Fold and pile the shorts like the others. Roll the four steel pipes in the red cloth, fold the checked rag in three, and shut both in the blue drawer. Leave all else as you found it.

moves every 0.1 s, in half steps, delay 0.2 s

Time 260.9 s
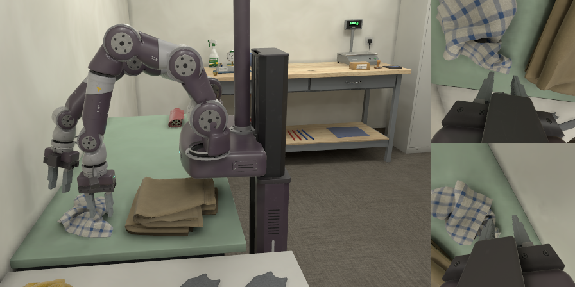C518 R375627529482598490405485527040e432530566 L416632497500600500600500509039e444511502

R515492533501502497500 L502500504500472500500
R518492538501502497500 L502500504500468500500
R519492540501502497500 L503502501500466500500
R519494540503502496500 L503502501500464500497
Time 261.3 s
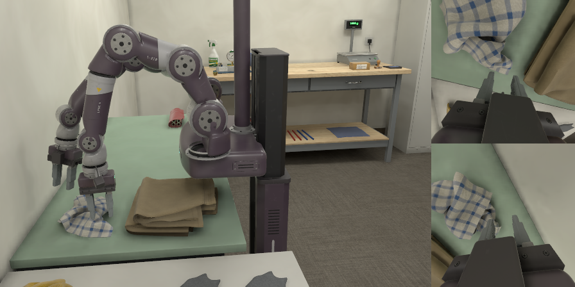C518 R377626534483598490405486528040e433527569 L416633497500600500597500524039e444512502

R519492540503502496500 L502502504498462501500
R519492540503504496500 L502502504497464499500
R520492542 L502502504500464500500
R519492540501502497500 L501502502500464500500
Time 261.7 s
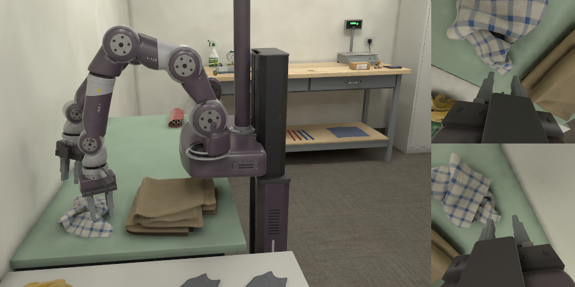C518 R381625542485599492405488530040e434522573 L417633497500600500587500550039e444512502

R519492540503502496500 L503502501500464500500
R520494542503504496500 L503502501500464500500
R520492543503504496500 L504504503500464500500
R520492543503502496500 L502504504498464501500
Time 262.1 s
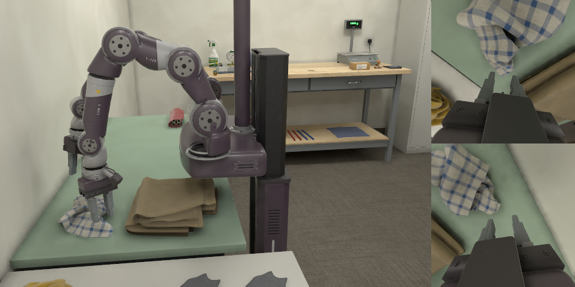C518 R385624551487599493406490531040e436518577 L417634497500600500570500571036e443513502

R520492543502502495500 L502502504498464501500
R521492545 L501502502500466500500
R522490547503504496500 L503504501500464500500
R523492549503504496500 L503504501500464500497
